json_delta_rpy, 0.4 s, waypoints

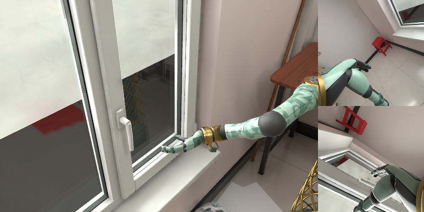R 414 -513 806, 32 -93 -19, 94 28 19, 81, tips 13 -10 103, 18 89 104, 4 90 105. L 360 -14 974, 0 0 -100, -100 0 0, 81, tips 13 10 103, 18 -89 104, 3 -89 105. Camera 975 -17 1474, -59 -58 -56, -68 73 -3

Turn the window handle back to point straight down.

{"done": true}
